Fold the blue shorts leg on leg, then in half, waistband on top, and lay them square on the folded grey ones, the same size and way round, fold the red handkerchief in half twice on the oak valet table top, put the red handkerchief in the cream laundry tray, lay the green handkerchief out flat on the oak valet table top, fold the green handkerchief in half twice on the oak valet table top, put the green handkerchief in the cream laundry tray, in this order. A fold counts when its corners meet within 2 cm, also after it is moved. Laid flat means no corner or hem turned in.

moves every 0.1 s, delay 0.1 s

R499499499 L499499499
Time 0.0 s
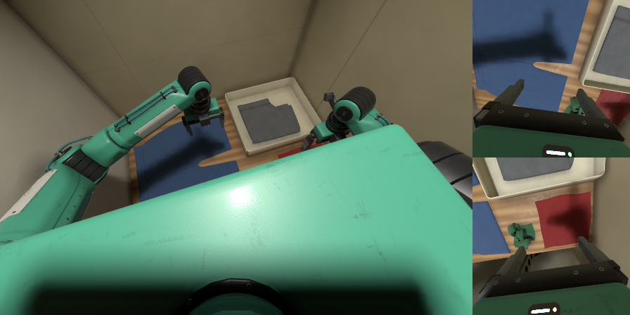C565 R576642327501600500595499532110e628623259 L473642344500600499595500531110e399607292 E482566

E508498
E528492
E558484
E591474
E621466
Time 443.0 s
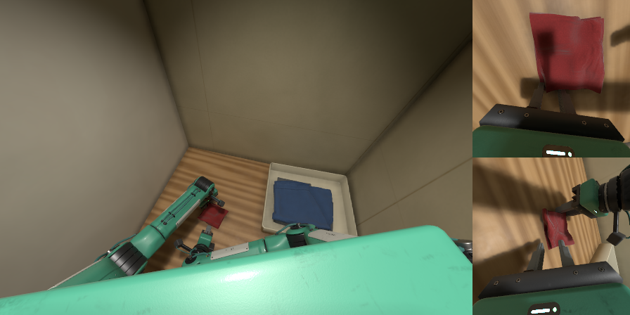C551 R469708310504566575534428561030e555646283 L464723347495600504430500428029e422643267 E491552

L506481503
L512481506500500500510
L517483506
L516486505
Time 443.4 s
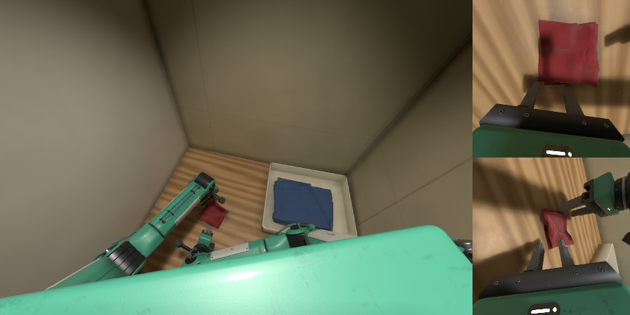C551 R469708310504566575534428561030e555646283 L466716348496600504430500428050e422643268 E491552

L510492502
L504497500
hold
hold
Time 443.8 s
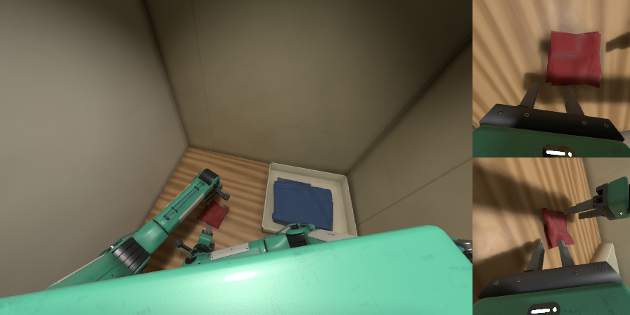C551 R469708310504566575534428561030e555646283 L470713350495600504430500428050e424642270 E491552

R503497502498501500505 L496497502499498498500
R506495506495502501515 L491494505496497495500
R508493510493502501500 L487492509494495493500
R510493513492502501510 L486492510493494492500
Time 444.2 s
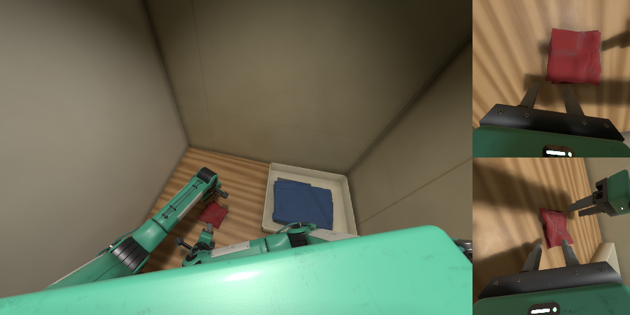C551 R470707311505568573535431563045e556646284 L468712351499600502432500427050e423642271 E491552

R513495516491503501500 L486492510493494491500
R515497519490503501505e514494514 L487494509493493491500
R516498522490503500500e515493516 L488495509494493492500
R517499524491503500500e515493515 L490496510495494494500
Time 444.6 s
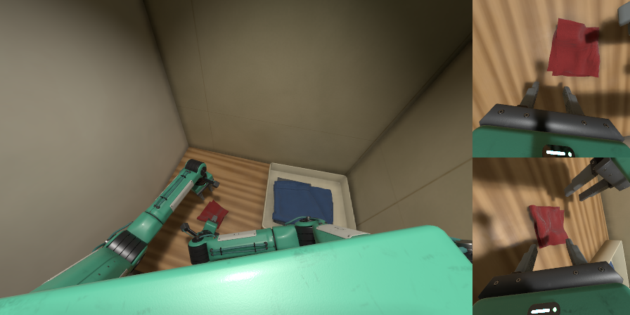C551 R476705319507579562539441571060e564643290 L462709356513599491440501420050e421639276 E491552

R518500525491503501500e515493513 L491497509496495495500
R518500526491502501500e515492513 L493497507497495495500
R518500525491502501500e513491513 L495498505497495494500
R517501524491502501500 L496498504497495494500
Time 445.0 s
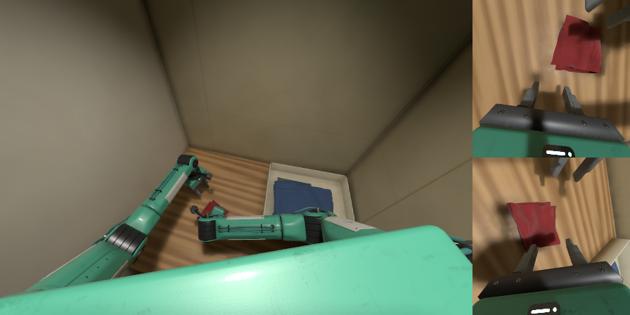C551 R482706328508585552542450576060e568641294 L459708359521597487446500416050e421637278 E491552

R513505519490502501500 L497498503497496496500
R509510515490502501500 L498498502498497498500
R504511508493502501500
R503511503496501501500
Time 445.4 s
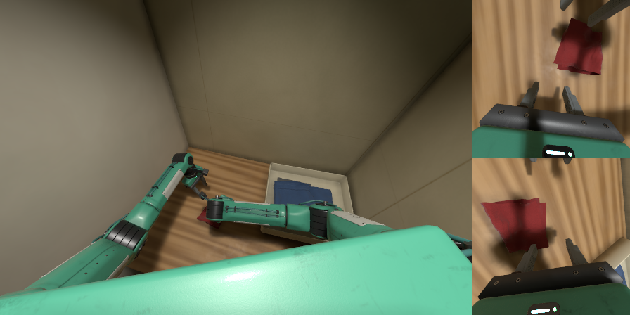C551 R487709338508592537545463581060e572638298 L457708361528595484451500413050e421635281 E491552

R501507500
R501502499499500500500
hold
hold
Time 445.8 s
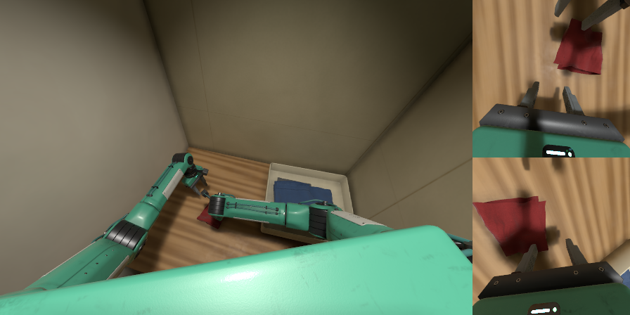C551 R488712338508594535545466582060e571638298 L457708361528595485451500413050e421635281 E491552

hold
hold
R500499499
R499499499
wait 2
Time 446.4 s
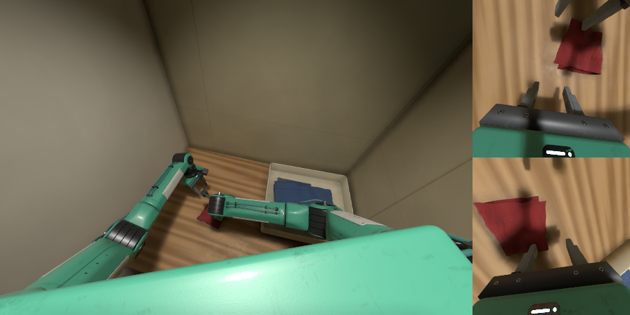C551 R488712338508594535545466582060e571638297 L457708361528595485451500413050e421635281 E491552

hold
R501502499
R501505499
R501508499
R501509500
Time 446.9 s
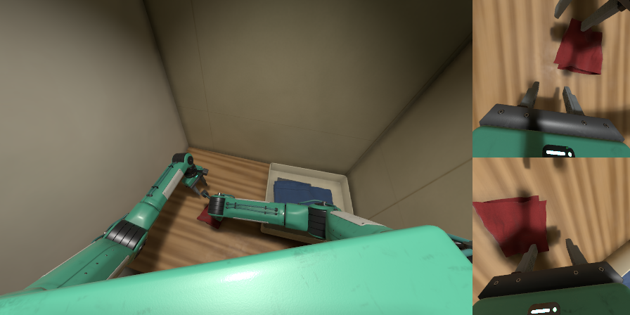C551 R488713338508593535545466582060e571639297 L457708361528595485451500413050e421635281 E491552

R501510500
R501510499
R500508499
R501505499
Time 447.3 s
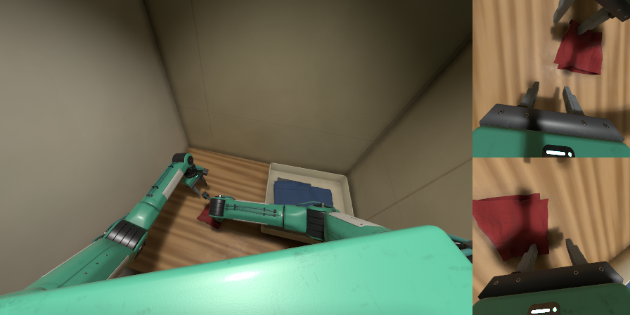C551 R488718338508594535545466582060e570639296 L457708361528595485451500413050e421635281 E491552

hold
hold
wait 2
R499502497498500502496
R498504495495500503500
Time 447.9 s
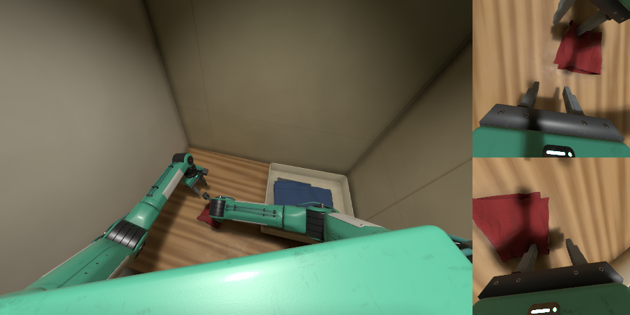C551 R488719338507594534546467583056e570640296 L457708361528595485451500413050e421635281 E491552

R498505494493500504496
R498504494494500503500
R498503495496500502496
R498502495497500502500
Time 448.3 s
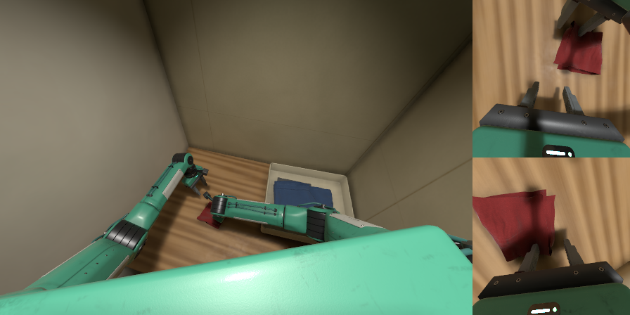C551 R487721336503597526547476585048e570640295 L457708361528595485451500413050e421635281 E491552

R498501496498500501496
R499501496
R499500497501500500496
R499500496
